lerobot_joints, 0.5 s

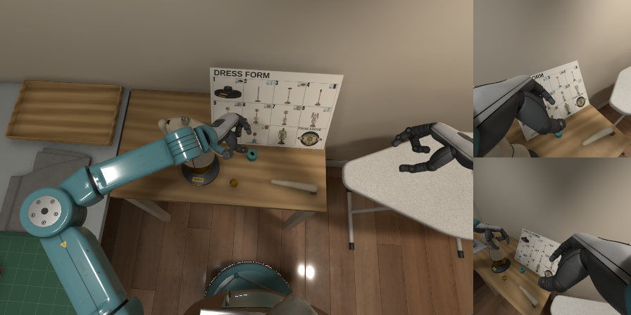R joints 99 70 -58 103 109 -76 40, 458 -262 481, -10 56 -82, 98 17 0, 25, tips 15 19 124, 15 74 125, 6 43 74. L joints 107 44 -100 105 79 -41 74, 535 67 323, -8 -55 -83, -99 13 1, 23, tips 15 -20 124, 15 -73 125, 6 -43 74. Torso joints 349. Base. Camera 217 65 1095, 33 3 -95, 7 -100 -1
{"right_j1.pos": 99.0, "right_j2.pos": 70.2, "right_j3.pos": -57.8, "right_j4.pos": 103.4, "right_j5.pos": 108.8, "right_j6.pos": -75.5, "right_j7.pos": 40.5, "right_grip.pos": 26, "right_thumb_x.pos": 14.9, "right_thumb_y.pos": 19.3, "right_thumb_z.pos": 124.3, "right_index_x.pos": 15.5, "right_index_y.pos": 74.2, "right_index_z.pos": 125.5, "right_middle_x.pos": 6.2, "right_middle_y.pos": 43.4, "right_middle_z.pos": 74.2, "left_j1.pos": 107.3, "left_j2.pos": 43.7, "left_j3.pos": -99.8, "left_j4.pos": 105.3, "left_j5.pos": 79.2, "left_j6.pos": -41.2, "left_j7.pos": 74.0, "left_grip.pos": 24, "left_thumb_x.pos": 15.1, "left_thumb_y.pos": -20.3, "left_thumb_z.pos": 124.2, "left_index_x.pos": 15.2, "left_index_y.pos": -72.9, "left_index_z.pos": 125.3, "left_middle_x.pos": 6.1, "left_middle_y.pos": -43.4, "left_middle_z.pos": 74.2, "t1.pos": 348.9, "forward.pos": 0.0, "left.pos": 0.0, "turn_left.pos": 0.0}

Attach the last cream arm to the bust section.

{"right_j1.pos": 98.9, "right_j2.pos": 70.2, "right_j3.pos": -57.8, "right_j4.pos": 103.5, "right_j5.pos": 108.9, "right_j6.pos": -75.4, "right_j7.pos": 40.4, "right_grip.pos": 26, "right_thumb_x.pos": 14.8, "right_thumb_y.pos": 19.4, "right_thumb_z.pos": 124.3, "right_index_x.pos": 15.4, "right_index_y.pos": 73.2, "right_index_z.pos": 125.5, "right_middle_x.pos": 6.0, "right_middle_y.pos": 43.9, "right_middle_z.pos": 74.0, "left_j1.pos": 89.9, "left_j2.pos": 33.3, "left_j3.pos": -101.5, "left_j4.pos": 103.8, "left_j5.pos": 46.6, "left_j6.pos": -37.3, "left_j7.pos": 97.6, "left_grip.pos": 24, "left_thumb_x.pos": 15.2, "left_thumb_y.pos": -20.2, "left_thumb_z.pos": 124.2, "left_index_x.pos": 15.1, "left_index_y.pos": -72.7, "left_index_z.pos": 125.3, "left_middle_x.pos": 6.5, "left_middle_y.pos": -43.2, "left_middle_z.pos": 74.3, "t1.pos": 349.4, "forward.pos": 0.0, "left.pos": 0.0, "turn_left.pos": 0.0}
